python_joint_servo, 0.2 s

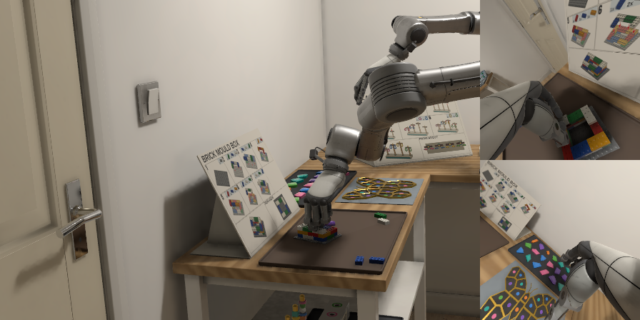R joints 35 103 -28 112 -93 58 -149, 526 -422 296, 0 0 -100, 100 0 0, 104, tips 9 -10 133, 25 112 135, 7 113 135, -11 113 131. L joints 82 32 -101 96 64 -90 154, 666 114 38, 2 -7 -100, -40 -92 5, 2, tips 17 -37 123, 19 -63 123, 7 -48 72, -11 -45 64. Torso joints 722. Camera 469 1637 528, 24 -95 -19, -97 -23 -6
right.servo_j([0.614, 1.801, -0.483, 1.960, -1.615, 1.012, -2.606])
right.gripper.move(0.104)
right.move_thumb(0.009, -0.010, 0.133)
right.move_index(0.025, 0.112, 0.135)
right.move_middle(0.007, 0.113, 0.135)
right.move_ring(-0.011, 0.113, 0.131)
left.servo_j([1.431, 0.564, -1.759, 1.676, 1.120, -1.568, 2.694])
left.gripper.move(0.002)
left.move_thumb(0.017, -0.037, 0.123)
left.move_index(0.019, -0.063, 0.123)
left.move_middle(0.007, -0.048, 0.072)
left.move_ring(-0.011, -0.045, 0.064)
torso.move(0.722)

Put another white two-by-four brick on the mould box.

right.servo_j([0.615, 1.797, -0.483, 1.959, -1.617, 1.015, -2.607])
left.servo_j([1.427, 0.556, -1.760, 1.667, 1.116, -1.565, 2.696])
left.gripper.move(0.000)
left.move_thumb(0.017, -0.041, 0.121)
left.move_index(0.019, -0.060, 0.122)
left.move_ring(-0.011, -0.044, 0.064)
